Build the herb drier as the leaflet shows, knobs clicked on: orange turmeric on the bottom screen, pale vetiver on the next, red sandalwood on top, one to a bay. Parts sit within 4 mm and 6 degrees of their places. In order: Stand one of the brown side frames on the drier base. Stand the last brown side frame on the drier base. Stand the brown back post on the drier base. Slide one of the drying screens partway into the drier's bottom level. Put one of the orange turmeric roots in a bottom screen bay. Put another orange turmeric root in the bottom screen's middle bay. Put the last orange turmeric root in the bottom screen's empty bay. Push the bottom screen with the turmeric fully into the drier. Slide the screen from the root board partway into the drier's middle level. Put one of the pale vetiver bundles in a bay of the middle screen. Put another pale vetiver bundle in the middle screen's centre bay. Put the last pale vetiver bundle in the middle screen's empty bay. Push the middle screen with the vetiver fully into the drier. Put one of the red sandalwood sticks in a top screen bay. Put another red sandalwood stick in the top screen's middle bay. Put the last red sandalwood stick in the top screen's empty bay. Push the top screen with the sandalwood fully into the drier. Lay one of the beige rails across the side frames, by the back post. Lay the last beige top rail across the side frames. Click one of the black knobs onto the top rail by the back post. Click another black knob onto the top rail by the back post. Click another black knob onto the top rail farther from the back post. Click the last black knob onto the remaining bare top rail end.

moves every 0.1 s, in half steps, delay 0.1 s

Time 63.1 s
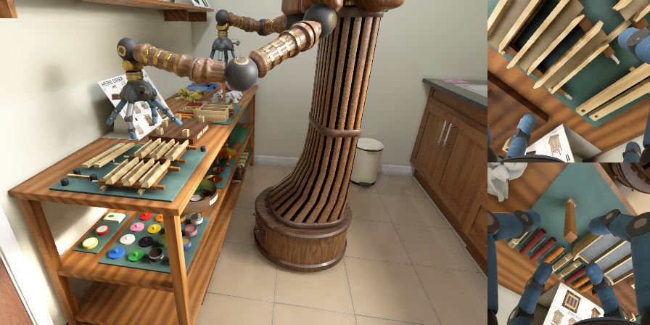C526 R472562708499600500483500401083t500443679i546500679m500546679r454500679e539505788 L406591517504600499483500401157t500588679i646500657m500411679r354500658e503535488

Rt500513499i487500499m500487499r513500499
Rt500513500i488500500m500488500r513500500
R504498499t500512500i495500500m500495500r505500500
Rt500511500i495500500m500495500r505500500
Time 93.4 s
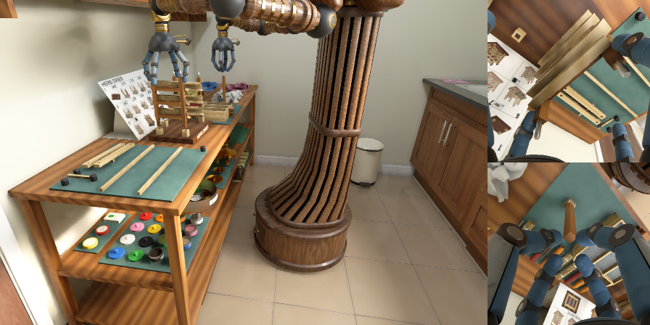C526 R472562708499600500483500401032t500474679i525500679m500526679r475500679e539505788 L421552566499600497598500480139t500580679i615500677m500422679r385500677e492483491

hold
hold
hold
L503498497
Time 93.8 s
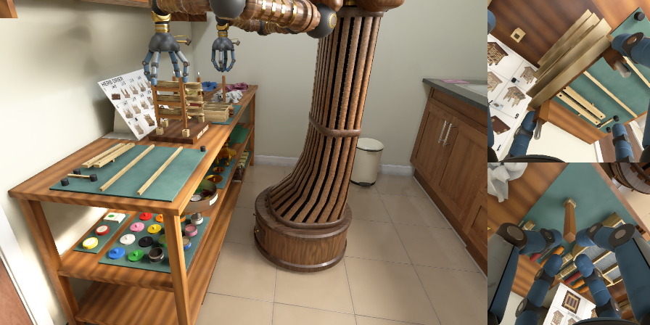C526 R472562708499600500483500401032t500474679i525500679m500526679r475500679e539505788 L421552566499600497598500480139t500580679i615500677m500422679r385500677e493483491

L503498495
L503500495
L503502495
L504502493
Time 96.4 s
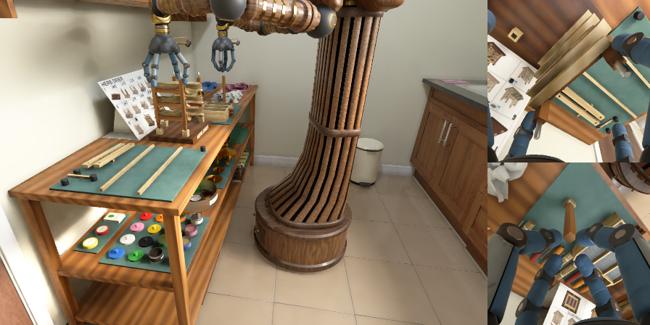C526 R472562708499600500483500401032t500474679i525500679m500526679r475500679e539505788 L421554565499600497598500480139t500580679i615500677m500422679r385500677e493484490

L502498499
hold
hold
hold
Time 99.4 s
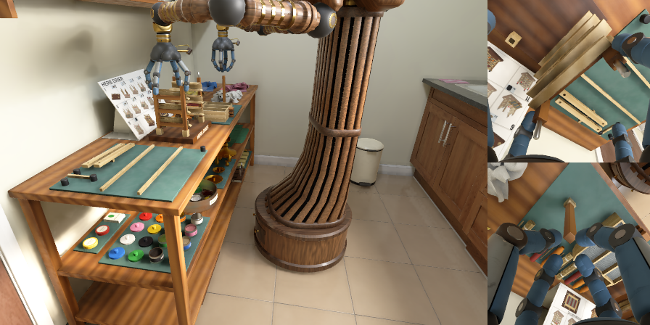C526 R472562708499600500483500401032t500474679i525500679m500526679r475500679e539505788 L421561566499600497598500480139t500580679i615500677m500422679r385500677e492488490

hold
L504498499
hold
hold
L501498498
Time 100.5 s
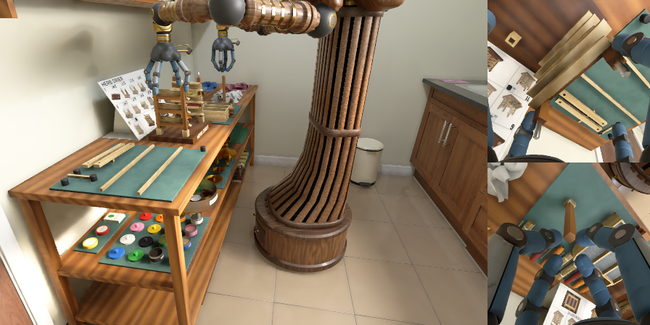C526 R472562708499600500483500401032t500474679i525500679m500526679r475500679e539505788 L421561566499600497598500480139t500580679i615500677m500422679r385500677e492488490

R503510497t500501500i499500500m500498500r502500500 L502500499t500478498m500532496
R503526497t500505498i493500497m500492497r508500497 L502498499t500496500m500506500
R501542498t500502500i498500500m500498500r502500500 L504486499t500501500m500499500
R501554498502500499500t500505498i494500498m500494497r506500497 L503470497t500501500m500499500
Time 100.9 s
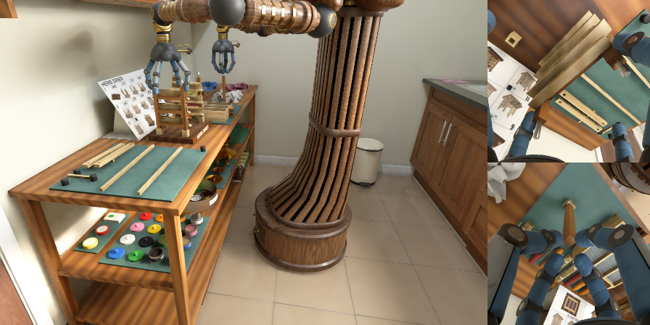C526 R472566708499600500483500401025t500477678i522500677m500522678r478500678e539507788 L421561566499600497598500480141t500582679i615500677m500421679r385500677e492488491

R503558497t500499501i502500502m500503501r497500501 L501446498t500502500m500499500
R503556497 L502434499t500502500m500499500e498462509
R502554499e503528495 L504442499t500505500i512500494m500493500r489500494e499466511
R502552499e503526497 L504458499t500506500i517500491m500492500r483500491
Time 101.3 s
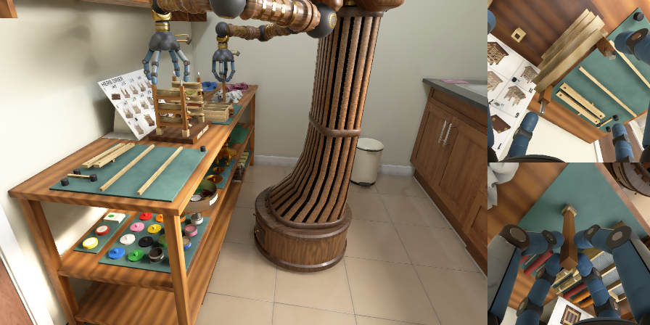C526 R472579707500600501483501401026t500477679i523500679m500523678r477500678e539514787 L421549566499600497598501480145t500584679i615500677m500419679r385500677e493482491

R503542497t500499500e501524496 L501478498t500504500i522500488r478500487
R503530497e499518496 L501492498i519500487r482500488
R501516498 Li513500490r486500490
Li505500495
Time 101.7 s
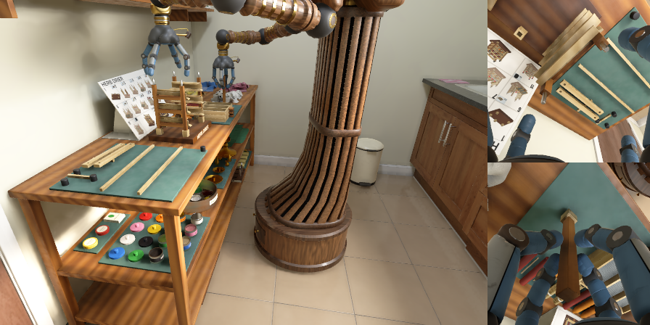C526 R473588707500600501483501401028t500476679i523500679m500524678r476500678e540519786 L421545566499600497598500480157t500588679i639500664m500412679r362500663e493479491

Li507500494r495500496
Lr498500498
hold
Li504500496
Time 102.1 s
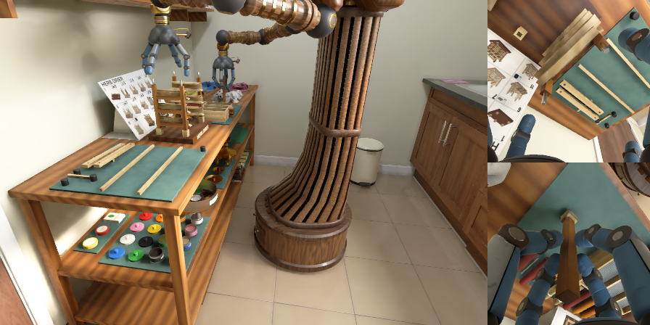C526 R473588707500600501483501401028t500476679i523500679m500524678r476500678e540519786 L421545566499600497598500480157t500588679i643500660m500412679r355500658e493479491

Rt500503500i497500500m500498500r502500500 Lt500503500i502500498m500497500
Rt500505500i495500500m500496500r504500500 L503498495500504500500t500508500i502500498m500492500
Ri495500500 L504498491500510500500t500511500i504500497m500489500
Rt500505500i494500500m500496500r504500500 L505498486500518500500
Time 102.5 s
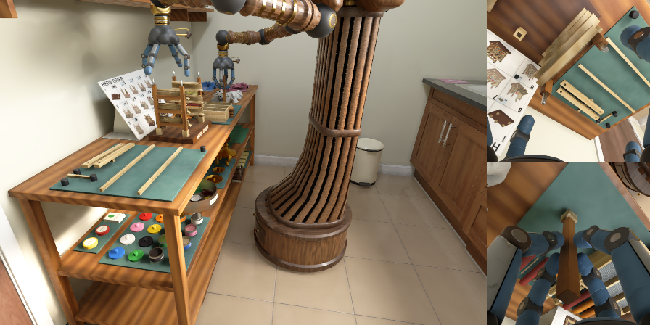C526 R472588707500600501483501401023t500480679i520500679m500522679r479500679e540519786 L421545565499600497597500478167t500593679i644500660m500407679r355500658e493479491

R502496499t500505500i494500499m500496500r504500500 L505498482499526498500i502500498
R502482499t500505500i494500499m500496500r504500500 L506498478499532498500
R502464499t500505500i494500500m500495500r505500500 L508496477500534500500
R503438497t500501499i499500499m500499499r501500499 L510496475501534502500e514502484
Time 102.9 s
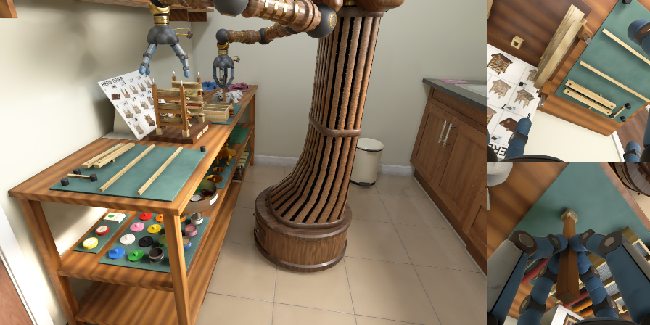C526 R472585708499600501483501401014t500485679i515500679m500518679r482500679e540519786 L422545561499600497591499458180t500600679i646500657m500401679r355500658e495480489

R504420491t500506496i491500494m500491495r509500495 L509494473500534500500e513500486
R505420467t500511492i483500488m500483489r517500489 L507494473500534500500e513502486
R506432440499502498500t500515491i478500486m500479487r522500487 L507494471501534502500
R508460415 L507494471501536502500
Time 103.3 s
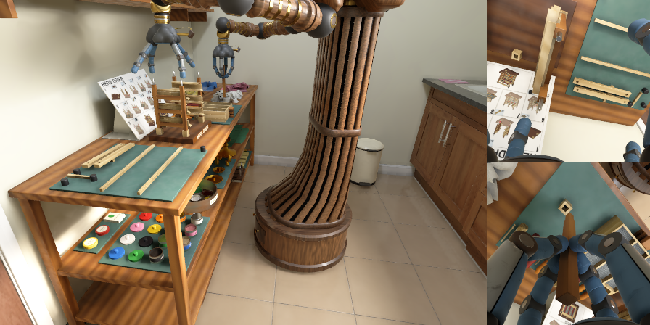C526 R473569703499600501483501402011t500486678i514500678m500516678r483500678e537511787 L424544556498600497576500435180t500600679i646500657m500401679r355500658e499480485

R508486396t500513492e402490454 L508494469502534501500
R509496390e398492447 L510492468502534501500
R511496391 L510488468503534503500
R513496390 L510486468503534503500
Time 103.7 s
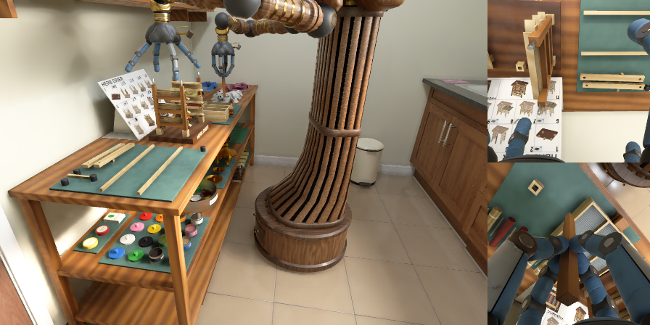C526 R474566681500600501482501402010t500486678i513500678m500516678r484500678e517507778 L425543549496600500555502417180t500600679i646500657m500401679r355500658e504482479

R513496390498502501500 L511486466503534503500
R512496393e409500419 L511486466503534503500e527506476
R510496393e416496413 L511486464504534505500e526506480
R510496393e420498406 L511484464505534505500e529512477
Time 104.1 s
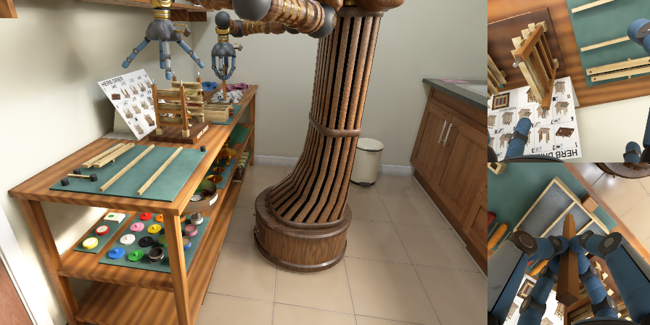C526 R476565657500600501481501402010t500487678i513500678m500516678r484500678e495507761 L426540542494600504531506405180t500600679i646500657m500401679r355500658e510484474

R510496393e425502402 L511484464505534505500e527514478
R507498392e432502398 L511482464505532505500e526514480
R502500394e440500396 L511482464505532505500e522514483
R496500395498502501500e449500398 L509482464505534505500e526514482
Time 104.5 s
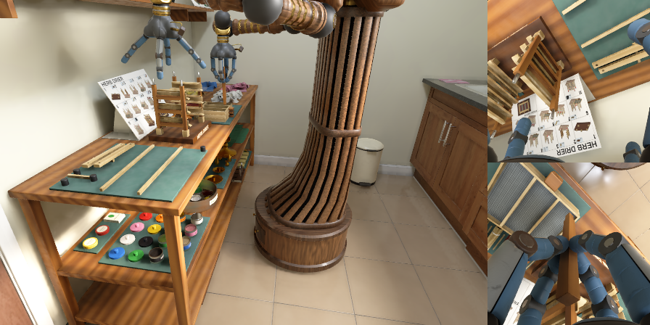C526 R478565633500600501481501402010t500487678i513500678m500516678r484500678e478506738 L428537534492599510505511401180t500600679i646500657m500401679r355500658e517486468

R492500396e457504396 L511484464505534505500
R486502396e463502398 L509482464505534505500
R482504397e470502400 L509482466505534505500
R479506400e477504403 L511484466505534505500
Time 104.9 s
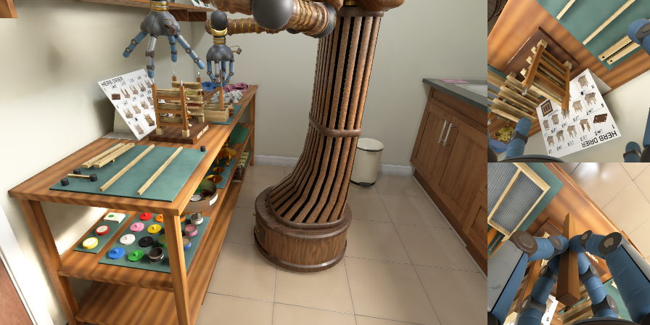C526 R475566609500600501480501402010t500487678i513500678m500516678r484500678e467505714 L430533525492598517477515404180t500600679i646500657m500401679r355500658e524489464

R471506404e483498407 L511482466505532505500
R452506416 L510482468505530505500
R430506434 L507486473505526505500
R408506467 L505488482503520503500
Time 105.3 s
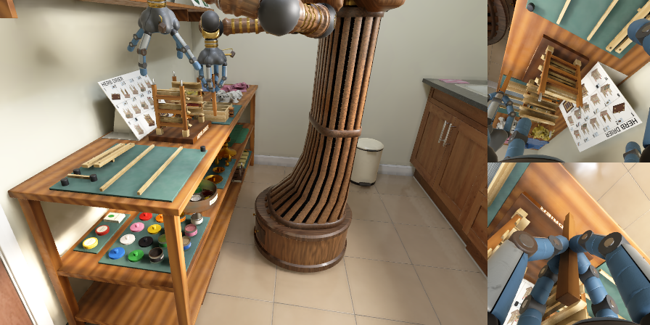C526 R466567588501600501480502402010t500487678i513500678m500516678r484500678e463504693 L431530517493597524454518413180t500600679i646500657m500401679r355500658e528492462

R396506498e500502492 L506492490501514502500
R393506517e500494506 L503494497
R393506526e500494508
R392504528
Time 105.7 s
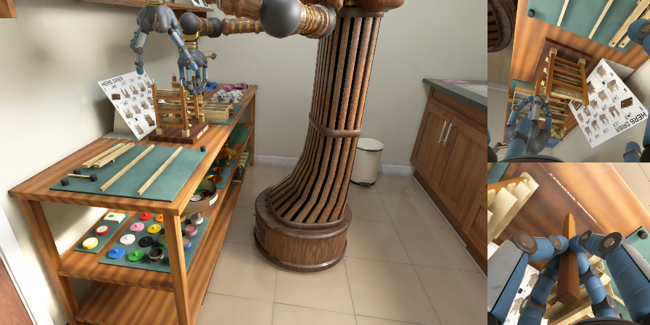C526 R444569586501600501480501402010t500487678i513500678m500516678r484500678e463504688 L432529515494597525446518418180t500600679i646500657m500401679r355500658e529493461

R393504527
R397508526e501502489
R402508527499500502500e500498484
R412510527e497496476
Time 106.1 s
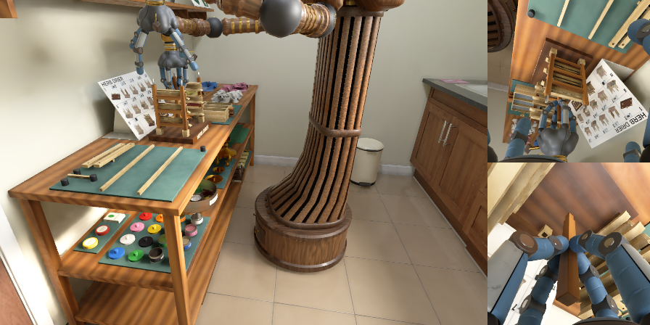C526 R421571591501600500480501402010t500487678i513500678m500516678r484500678e463504687 L432529515494597525446518418180t500600679i646500657m500401679r355500658e529493461

R425512523
R443508518
R459508516
R478504512
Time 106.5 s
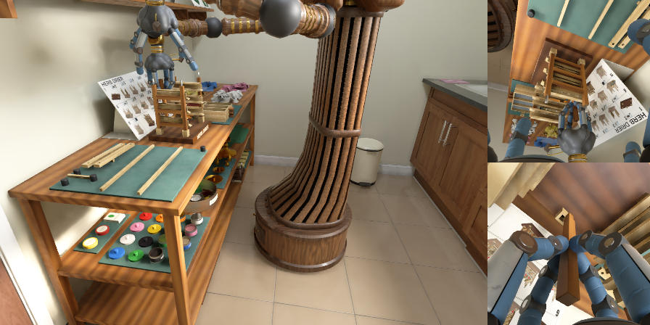C526 R406574594501600500480500402010t500487678i513500678m500516678r484500678e463504682 L432529515494597525446518418180t500600679i646500657m500401679r355500658e529493461

hold
hold
hold
hold
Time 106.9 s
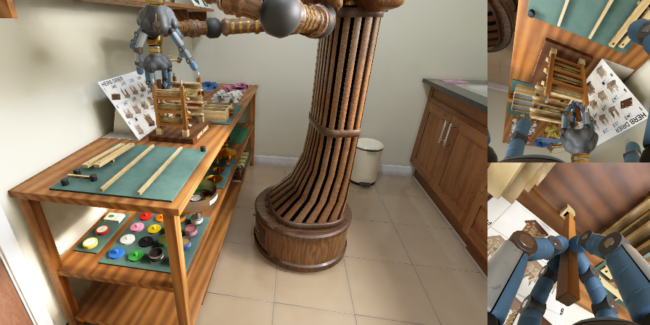C526 R404574595500600500480500402010t500487678i513500678m500516678r484500678e463504682 L432529515494597525446518418180t500600679i646500657m500401679r355500658e529493461

hold
R501498504 L504498505
R502496506
L502496506
L501496504
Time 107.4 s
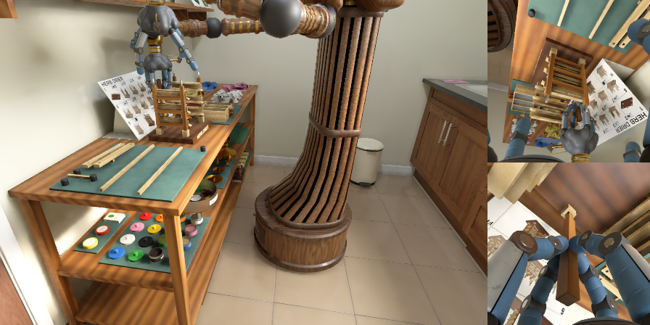C526 R404574595500600500480500402010t500487678i513500678m500516678r484500678e463504682 L432529515494597525446518418180t500600679i646500657m500401679r355500658e529493461

hold
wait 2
R503500503
R501502504
R499504504
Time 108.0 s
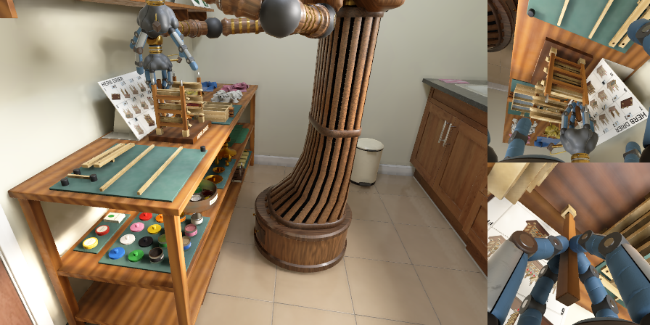C526 R404574595500600500480500402010t500487678i513500678m500516678r484500678e463504683 L432529515494597525446518418180t500600679i646500657m500401679r355500658e529493461

R501504502
R502504501
R502504501
R501506504t500512493i480500488r521500487
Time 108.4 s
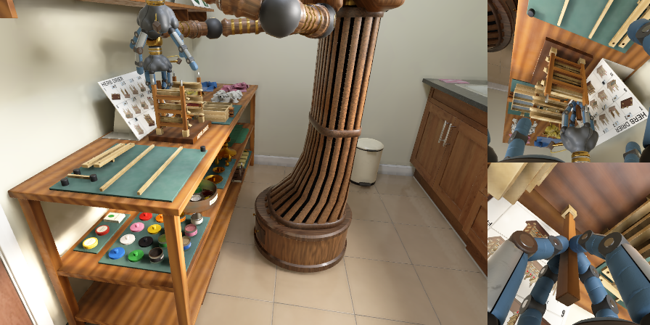C526 R404576595500600500480500402010t500487678i513500678m500516678r484500678e463505682 L432529515494597525446518418180t500600679i646500657m500401679r355500658e529493461

R501508504
R503508503
R502508501
R502510501
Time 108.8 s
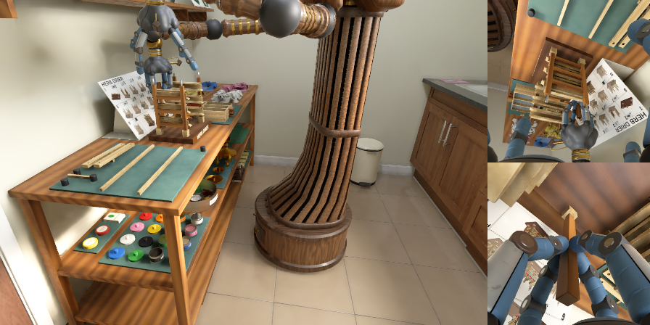C526 R404578595500600500480500402010t500486678i513500678m500516678r484500678e463506682 L432529515494597525446518418180t500600679i646500657m500401679r355500658e529493461

R502510501
R502508501
R502508501
R503510503
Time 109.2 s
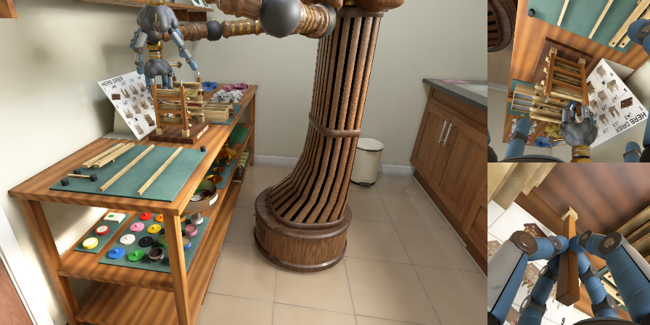C526 R403580595500600500480500402010t500486678i513500678m500516678r484500678e463508682 L432529515494597525446518418180t500600679i646500657m500401679r355500658e529493461

R503510503
R502510501
R502508501e502502491
Re499496488
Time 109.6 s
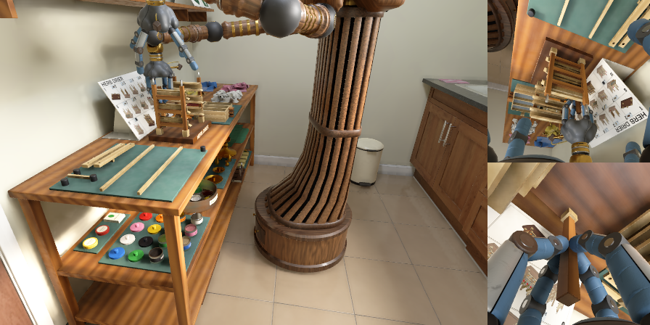C526 R404582595500600500480500402010t500487678i513500678m500516678r484500678e463509682 L432529515494597525446518418180t500600679i646500657m500401679r355500658e529493461

R502498501
R501498504
hold
hold
hold
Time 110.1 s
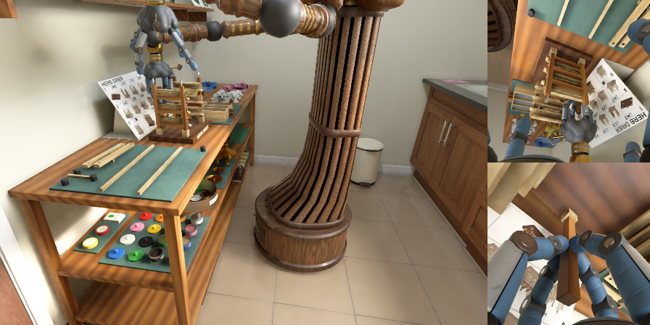C526 R404582595500600500480500402010t500486678i514500678m500516678r484500678e463508682 L432529515494597525446518418180t500600679i646500657m500401679r355500658e529493461

hold
Rt500510495i483500491m500484491r517500490
Rt500504498i494500497m500494497r507500497
Rt500499500i501500500m500501500r499500500
Rm500501500r499500500
Rt500498499i501500499m500502499r498500499
Rt500498499i502500499m500502499r498500499
Rt500494500i506500500m500505500r495500500
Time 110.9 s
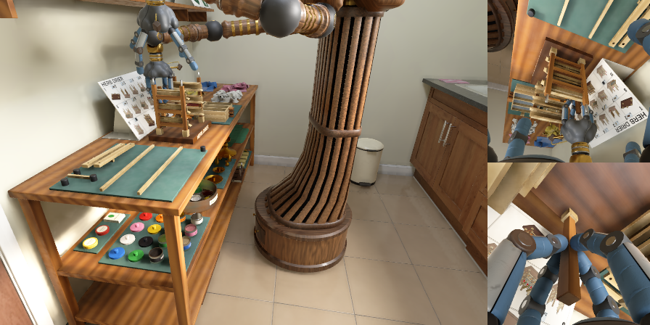C526 R404582595500600500480500402015t500484678i516500678m500519678r482500678e463508682 L432529515494597525446518418180t500600679i646500657m500401679r355500658e529493461

Rt500488501i514500500m500511501r489500501
Rt500484501i519500500m500516501r484500501
Rt500482501i520500501m500519501r481500501
Rt500481501i519500501m500520501r480500501
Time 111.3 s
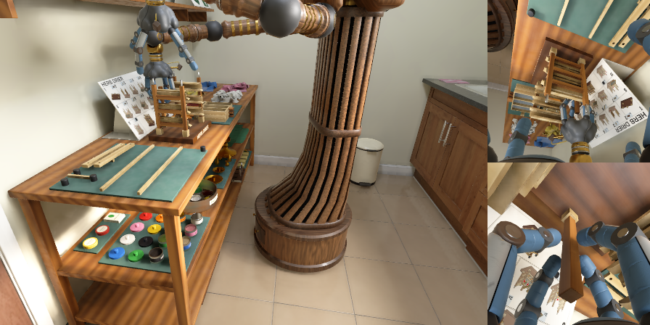C526 R403582595500600500480500402041t500470678i530500678m500530678r470500678e463508682 L432529515494597525446518418180t500600679i646500657m500401679r355500658e529493461

Rt500481501i518500501m500520501r480500501
Rt500482500i518500500m500519500r480500500
Rt500482500i519500500m500519500r481500500
Rt500482500i519500500m500522500r481500500
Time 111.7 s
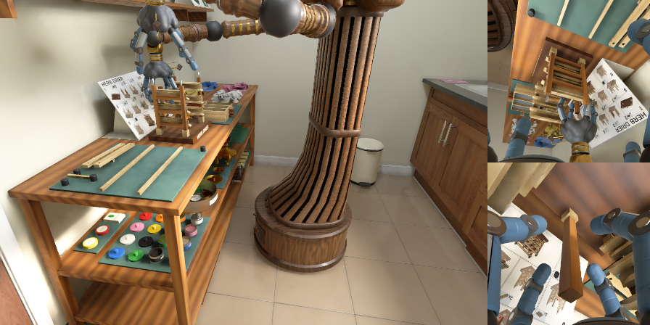C526 R403582595500600500480500402086t500447679i552500679m500553679r447500679e463508682 L432529515494597525446518418180t500600679i646500657m500401679r355500658e529493461

Rt500484499i514500500m500521499r487500500
Rt500488499m501518499
Rt500491499m501512499
hold
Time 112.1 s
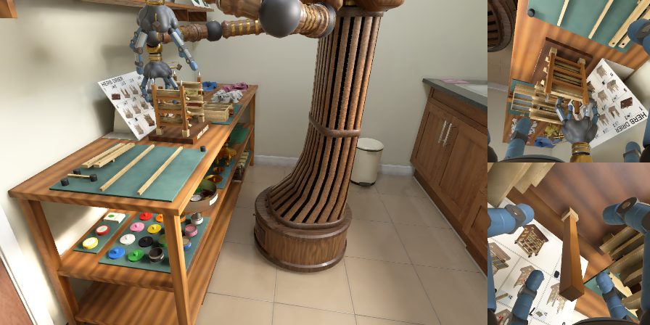C526 R403582595500600500480500402126t500430678i568500679m499576678r432500679e463508682 L432529515494597525446518418180t500600679i646500657m500401679r355500658e529493461

Rm501502499
R505496503t500499500m501499500
R504482501m501497500
R504466501t500501500m501496500
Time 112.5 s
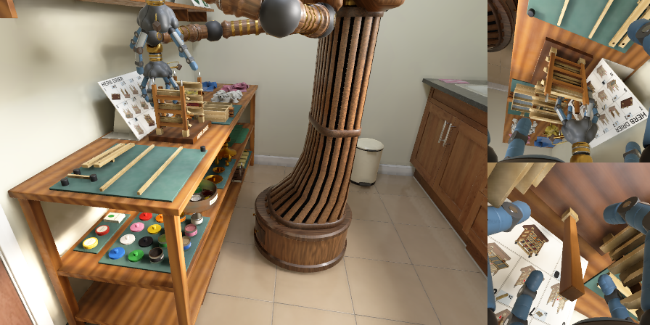C526 R403582595501600500480500402132t500427678i568500679m499578678r431500679e463508682 L432529515494597525446518418180t500600679i646500657m500401679r355500658e529493461

R505442503t500502501m502495501
R507422502t500503501m502495501
R518418499m502495501
R534424495t500502500m500496500
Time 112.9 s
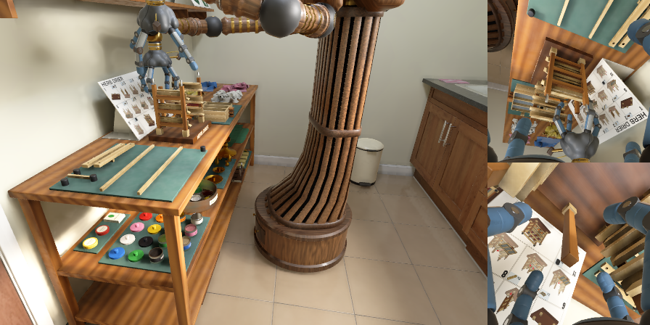C526 R404568595500600500480500402125t500429679i568500679m501573679r431500679e463503683 L432529515494597525446518418180t500600679i646500657m500401679r355500658e529493461

R564452491m499496500e498480509
R591480485m499498500e501498518
R605496483t500501500e499506513
R607494481
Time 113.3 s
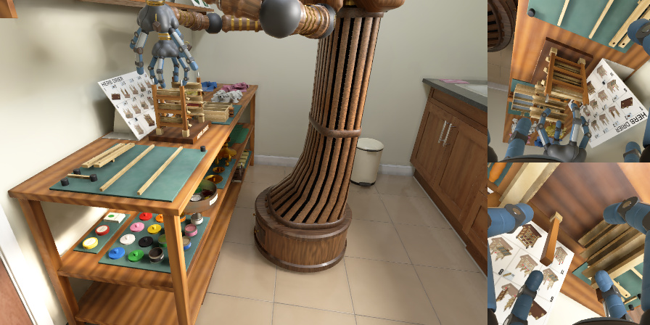C526 R420560592499600500480500402120t500430679i568500679m500569679r431500679e463499687 L432528515494597525446518418180t500600679i646500657m500401679r355500658e529493461

R607498481
R604494479e500510494
R607498483e500504492
R608500487e500508492
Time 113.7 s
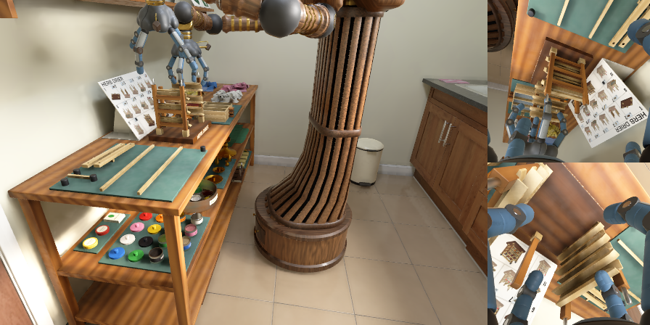C526 R442559587499600500480500402119t500431679i568500679m500569679r431500679e463500690 L432528515494597525446518418180t500600679i646500657m500401679r355500658e529493461

R606504502499506498500e501514502
R601506520499512498500e502514514
R585516551501518498500e505522540
R567522577501524496500e509524564
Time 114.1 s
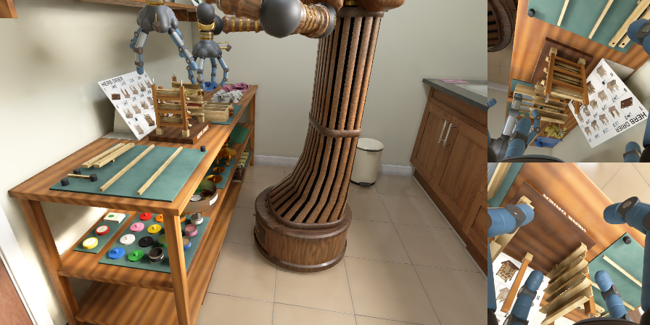C526 R465560589498600500474500403119t500431679i568500679m500569679r431500679e463501692 L432529515494597525446518418180t500600679i646500657m500401679r355500658e529493461

R548526592499528496500e516528587
R536528598499530498500e521528592
R528530600501530498500e527528596
R522532602501530498500e534526599
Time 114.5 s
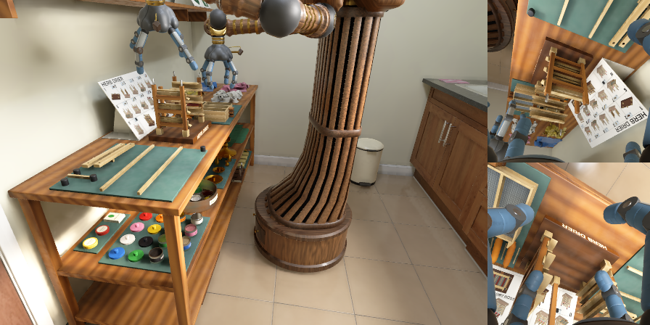C526 R474566609499600499454499411119t500431679i568500679m500569679r431500679e466506710 L432529516494597525446518418180t500600679i646500657m500401679r355500658e529493461

R509534601501530498500
R497538601501530498500
R483540596501528498500
R470542593502526499500e552524583
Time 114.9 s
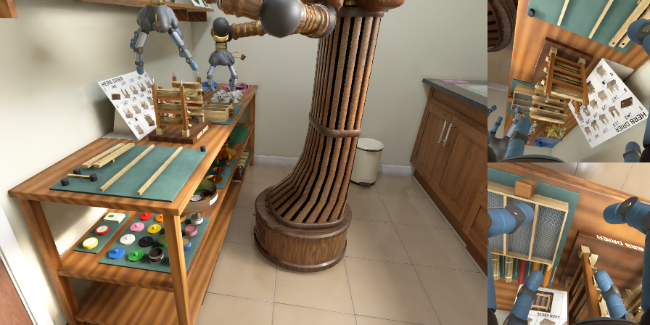C526 R475574631500600499435499424119t500431679i568500679m500569679r431500679e476513732 L432529515494597525446518418180t500600679i646500657m500401679r355500658e529493461

R462542589502524499500e552518575
R459544584500522500500e552516567
R462550573501520502500
R470554558501516502500
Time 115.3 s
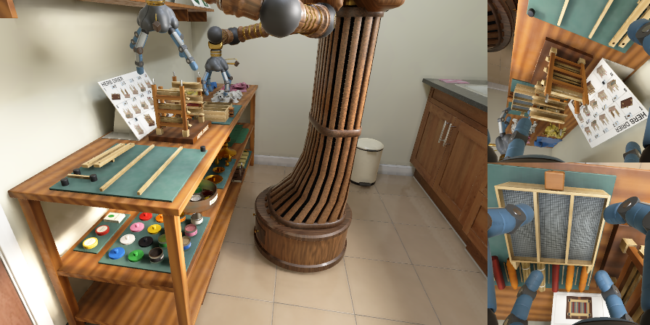C526 R466584650500600500422500437119t500431679i568500679m500569679r431500679e488517750 L432529515494597525446518418180t500600679i646500657m500401679r355500658e529493461

R483548536502510501500
R494538516
R501520504
R502506501500500500500
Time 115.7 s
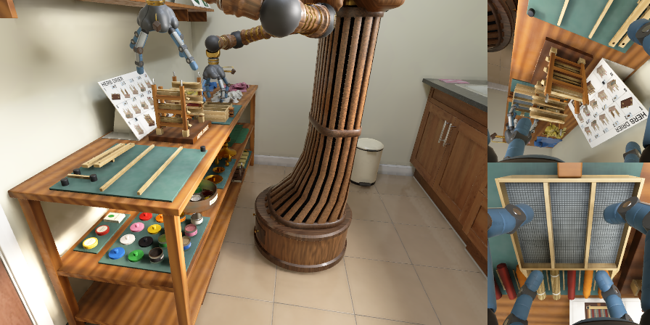C526 R463594656500600501418500442119t500431679i568500679m500569679r431500679e494523755 L432529515494597525446518418180t500600679i646500657m500401679r355500658e529493461

hold
R501498502
R501500502
R502510501
R502522501
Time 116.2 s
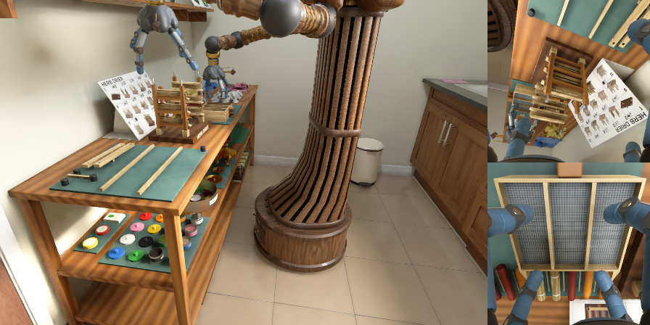C526 R463594656500600501418500442119t500431679i568500679m500569679r431500679e494523755 L432529515494597525446518418180t500600679i646500657m500401679r355500658e529493461

R502536501
R504546499498500501500
R504542501e505520496
R502530501
